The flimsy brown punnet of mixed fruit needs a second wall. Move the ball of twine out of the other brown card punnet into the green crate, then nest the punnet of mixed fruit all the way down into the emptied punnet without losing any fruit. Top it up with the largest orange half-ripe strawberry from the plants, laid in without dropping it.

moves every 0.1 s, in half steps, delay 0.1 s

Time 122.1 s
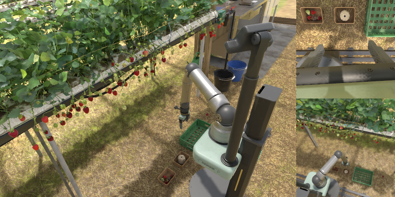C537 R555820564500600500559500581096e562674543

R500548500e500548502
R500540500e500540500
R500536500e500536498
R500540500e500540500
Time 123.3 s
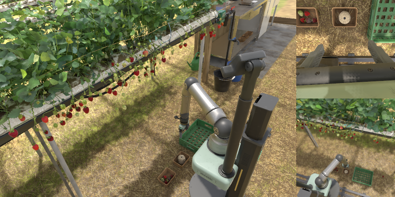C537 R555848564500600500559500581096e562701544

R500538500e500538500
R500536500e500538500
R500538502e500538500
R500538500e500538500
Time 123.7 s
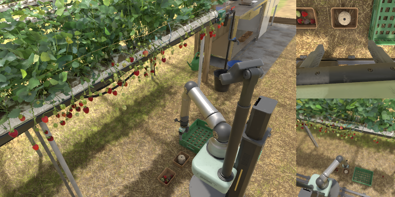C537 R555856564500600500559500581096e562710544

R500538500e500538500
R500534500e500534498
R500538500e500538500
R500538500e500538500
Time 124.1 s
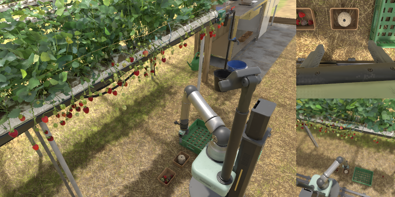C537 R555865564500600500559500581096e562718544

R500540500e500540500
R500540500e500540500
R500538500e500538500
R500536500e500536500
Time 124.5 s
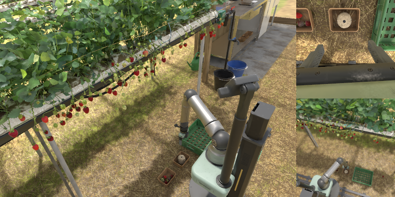C537 R555874564500600500559500581096e562727544

R500536500e500536500
R500536500e500536500
R500536500e500536500
R500538500e500538500
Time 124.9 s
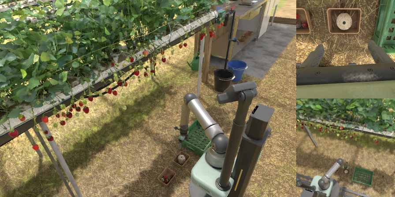C537 R555882564500600500559500581096e562735544

R500540500e500540500
R500540500e500540500
R500538500e500538500
R500536500e500536500
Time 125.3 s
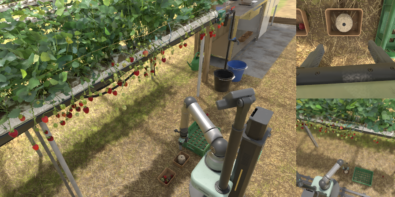C537 R555890564500600500559500581096e562744544

R500534500e500534500
R500536500e500536500
R500536500e500536500
R500536500e500536500
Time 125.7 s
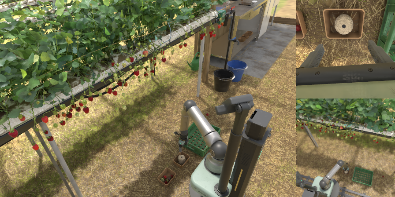C537 R555898564500600500559500581096e562752544

R500534500e500536500
R500536500e500536500
R500534500e500534500
R500528500e500530498
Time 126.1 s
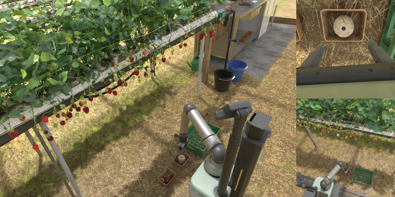C537 R555906564500600500559500581096e562760544

R500522500e501522496
R500516500e500516498
R500510500e500510500
R500504500
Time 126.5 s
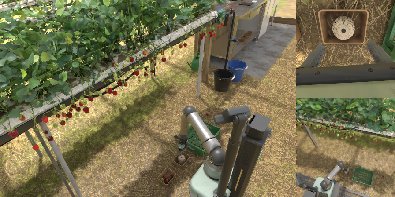C537 R555911564500600500559500581096e562765543

hold
hold
hold
R498514500
R494528499
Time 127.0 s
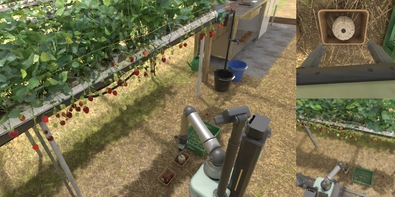C537 R555912564500600500559500581096e562765543

R492552500
R489574502
R490586500
R490584500
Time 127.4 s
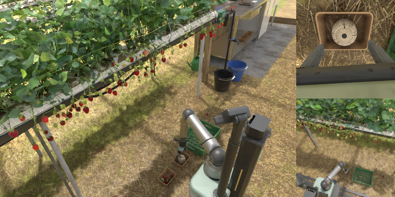C537 R554923564500600500559500581096e560776545

R494578501
R498568500
R500552500
R500534500
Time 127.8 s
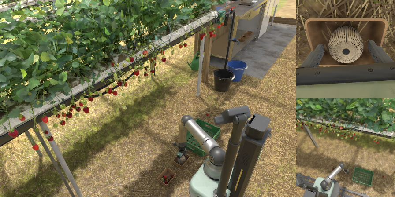C537 R552940565500600500559500581096e558793546

R500516500
hold
hold
R500500502500500500472
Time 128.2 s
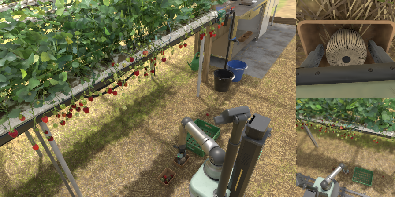C537 R552945564500600500559500581096e558798546

hold
hold
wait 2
R500500498500500500495
hold
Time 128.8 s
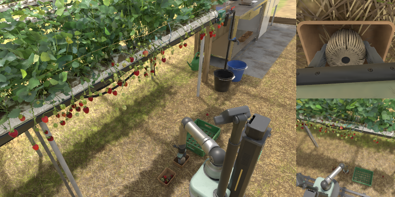C537 R552945565500600500559500581072e558798546

R500500500
hold
R500498502
R500488500
R500472500
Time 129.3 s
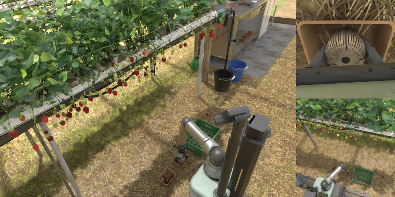C537 R552944565500600500559500581072e559797546

R500444502
R500420500
R502404500
R504398503
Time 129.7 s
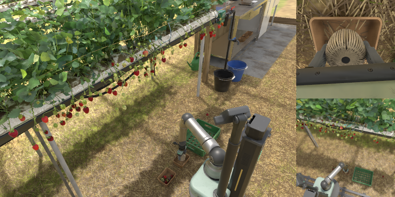C537 R552930565500600500559500581072e559786546

R514398511
R528406522
R547424538
R563444552
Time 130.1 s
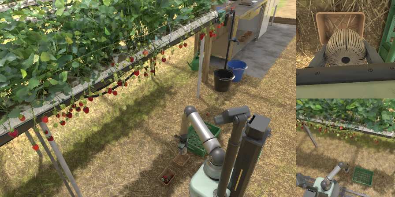C537 R557909568500600500559500581072e563765543

R575468560
R581488565
R582498568
R582502568
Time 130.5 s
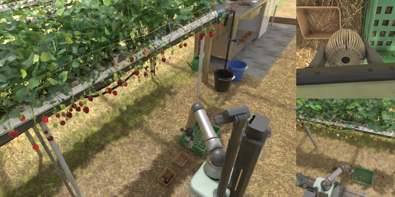C537 R574903582500600500559500581072e578760546

R582502568
R583502566
R583502566
R582504568e549538510
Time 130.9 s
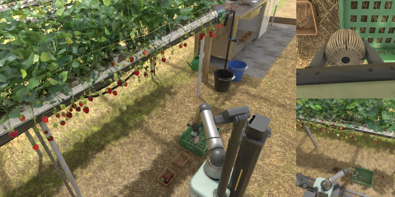C537 R592903597500600500559500581072e592766550

R580510567
R575522560
R558544547
R535562530
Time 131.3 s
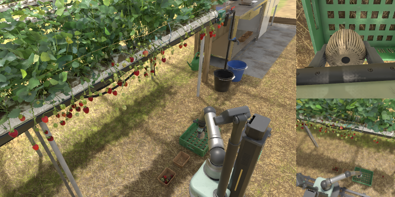C537 R609907611500600499559500581072e603777552

R516556513
R505536505
R500516502
hold
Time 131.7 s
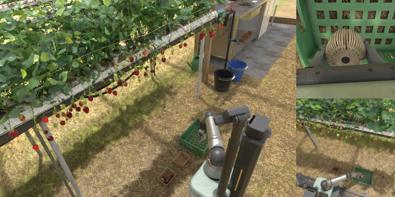C537 R612917614500600500559500581072e606791554

hold
R500508500
R500520500
R500538498
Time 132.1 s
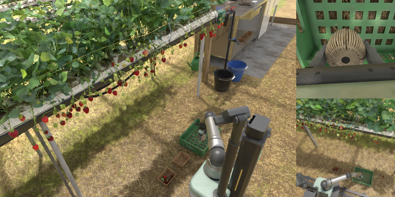C537 R612919614500600500559500581072e606792554

R500554500
R500570500
R500574500
R500564500
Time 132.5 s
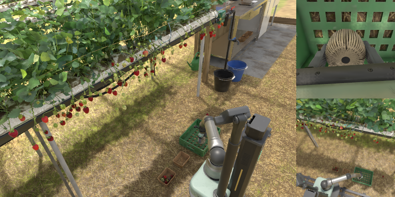C537 R612932613500600499559500581072e606804553

R500548500
R500532500
R500520500
R500510500
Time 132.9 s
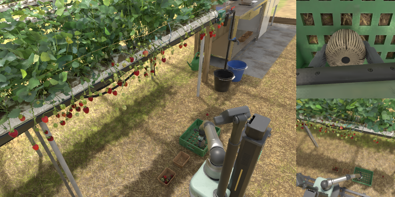C537 R612942613500600500559500581072e606818551

hold
hold
R500500500500500500522
hold
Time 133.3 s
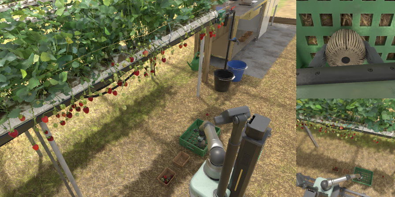C537 R612943613500600500559500581077e606819550

hold
hold
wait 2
R500488500
R500472500
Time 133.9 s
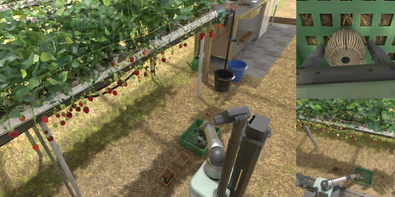C537 R612942613500600500559500581094e606819550

R500446502
R500424500
R500406500
R495402495500502500500
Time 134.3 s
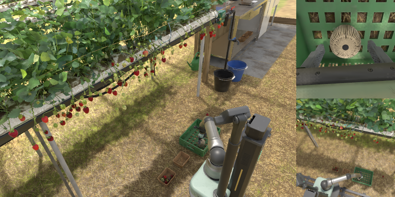C537 R612929614500600500559500581094e606806553

R477408483500510500500
R457422469498518500460
R438452453498524498460
R424482442498530498460
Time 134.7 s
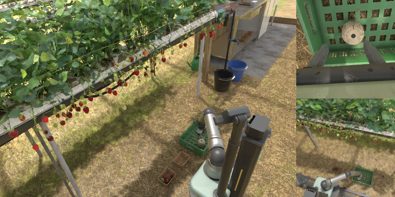C537 R606910609501600501566499575061e603782553

R419500437498534498476
R419506437501534496500
R417508438501534496500
R419508438498534498500
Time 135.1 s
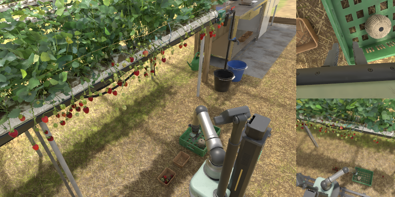C537 R588910594503600501583497556030e587772551

R419508437498534498500
R417508436500532498500
R415508438500532498500
R419508437498534498500
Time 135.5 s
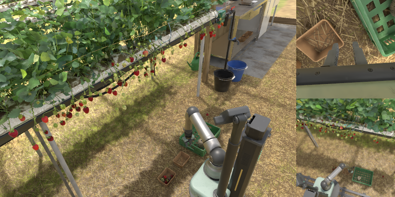C537 R569912580505600499595496532030e568770547

R419508437498534498500
R417508438500534498500
R417508436501534496500
R417508436501532496500
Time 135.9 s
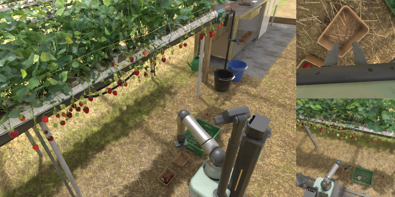C537 R551913567506600498600494506030e550769539

R417508436500532498500
R419508437500534498500
R417508436498534498500
R415508436500534498500
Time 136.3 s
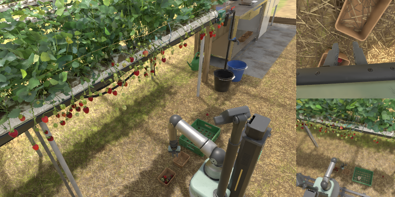C537 R533915552508600496598492481030e533771526

R417508438500534498500e432514423
R419508438500532498500
R417508436500532498500
R419508437500534498500
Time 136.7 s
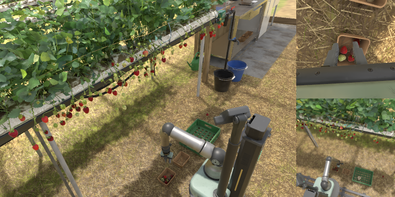C537 R514917538508599495589490456030e518774510

R424508442500532498500
R433506450500526498500
R452504464500518498500
R471502480500512500500
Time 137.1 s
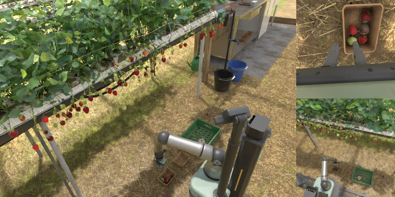C537 R498919526509599493577489438030e508779493

R488502489
hold
R500500500500500500500
hold
R500502502
R505512503
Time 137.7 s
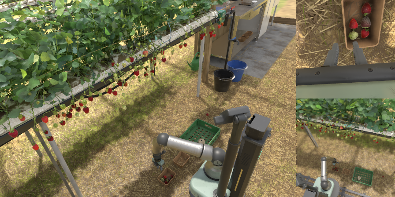C537 R496919524509599493575489435030e507780490

R511528506
R516552511
R522570513
R521574508
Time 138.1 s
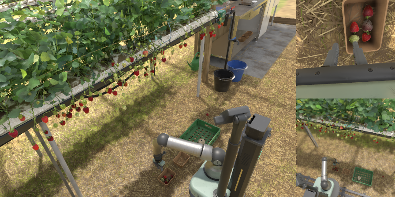C537 R499927526509599492575488435030e508789494

R512568500
R507552497
R504536499
R502518498500500500500
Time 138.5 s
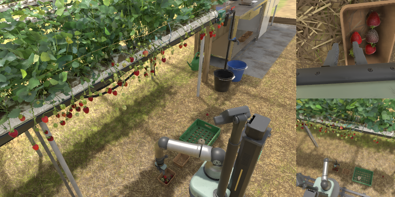C537 R501940526509599492575488435030e509799497

hold
hold
R500500500500500500496
hold
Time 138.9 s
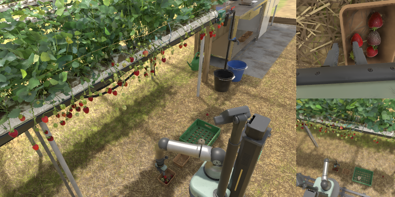C537 R501942526509599492575488435030e509801497

hold
R500500500500500500496
hold
R500500500500500500496
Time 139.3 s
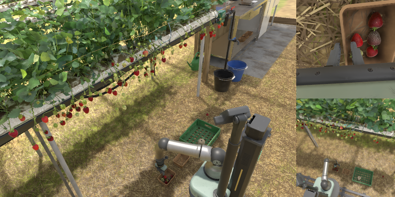C537 R501942526509599492575488435022e509801497

hold
R500500500500500500496
hold
R500500500500500500496
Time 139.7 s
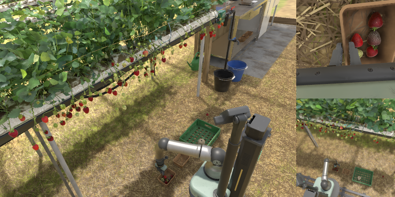C537 R501942526509599492575488435014e509801497

hold
R500500500500500500497
hold
R500500500500500500497
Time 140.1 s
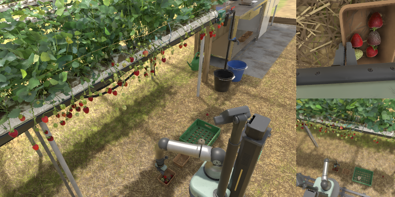C537 R501942526509599492575488435003e509801497

hold
hold
hold
hold
R500490500500500500506
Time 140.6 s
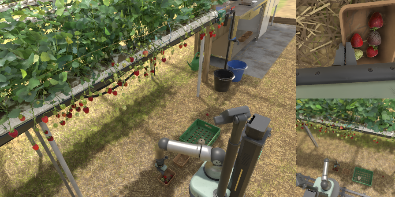C537 R501942526509599492575488435002e509801497

R500478500
R498460502
R500444500
R500430500
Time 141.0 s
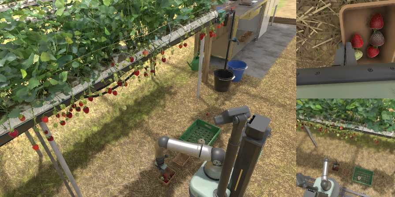C537 R501936526508599493575489435002e509796497

R503426505
R516430520e505440497
R532442535
R546466552
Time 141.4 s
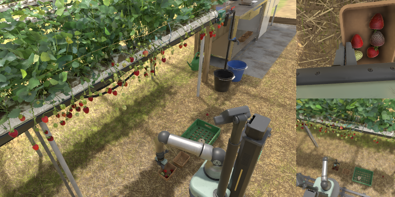C537 R504920529509599493575489435002e509781496

R558488565498500498500
R563498572
R561502572
R563502572
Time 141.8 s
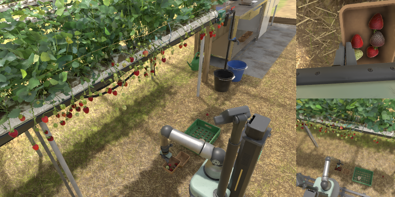C537 R516917544509599492575488435002e515778506

R563502570
R561502572
R561502572
R563504570
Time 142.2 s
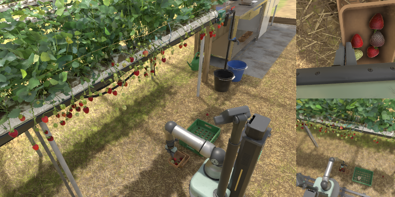C537 R530918559509599492575488435002e523780519

R558508567
R543522550
R528538532
R513536515
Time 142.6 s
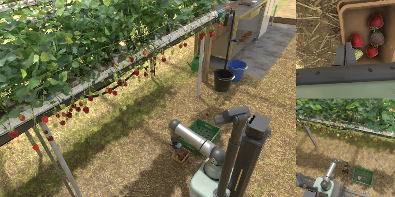C537 R541922572509599492575487435002e532785529

R505524505
hold
R500502500
hold
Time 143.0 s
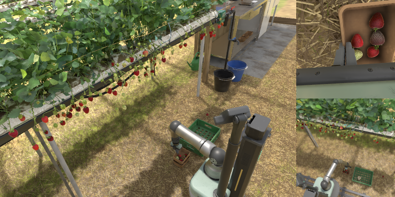C537 R543926573509599492575488435002e534791531

hold
hold
R500504500
R500508498
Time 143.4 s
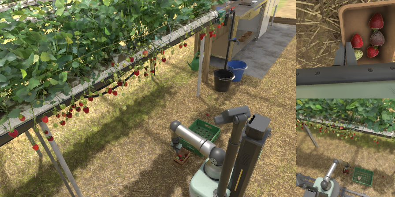C537 R543926573509599492575488435002e534791531

R502510498
R502512500
R500512500
R500510500
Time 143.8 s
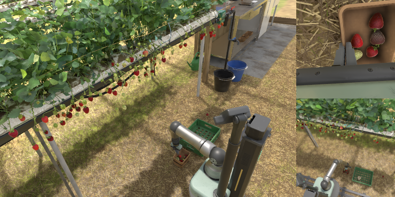C537 R543929573509599492575488435002e534793531

R500506500
hold
hold
R500494500
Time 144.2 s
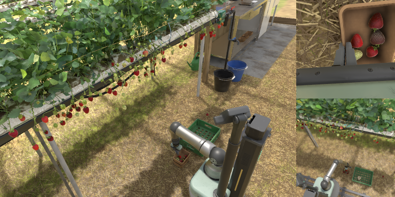C537 R543930573509599492575488435002e534794531

R500488500
R498482500
R498480498
R497488495498500502500
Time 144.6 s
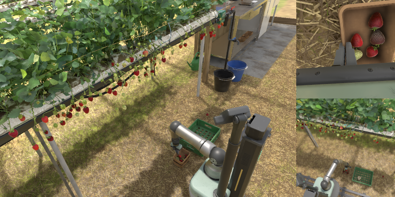C537 R543927573509599492575488435002e534792531

R495496495495500503500
hold
hold
hold
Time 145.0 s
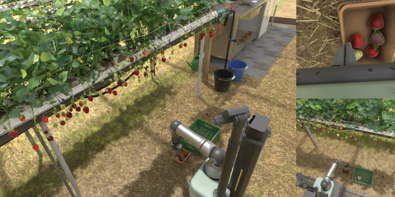C537 R542926572508599490575488435002e535790532

R500502500
R500506498
R500510498
R500512500
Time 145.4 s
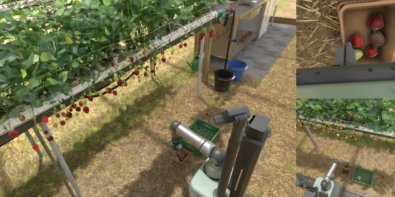C537 R542927572508599490575488435002e535791532

R500512500
R500510500
R500500500
hold
